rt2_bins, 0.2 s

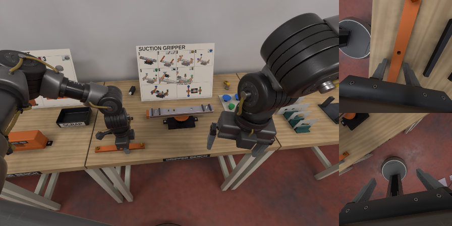R 370 -113 1145, 0 0 -100, 0 -100 0, 110. L 457 273 873, 0 0 -100, 96 27 0, 44. Base. Head 11 49. Camera 126 14 1545, 64 12 -76, 18 -98 0

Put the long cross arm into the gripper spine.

0 128 128 128 128 128 128 0 128 128 128 128 128 128 245 128 128 128 128 128
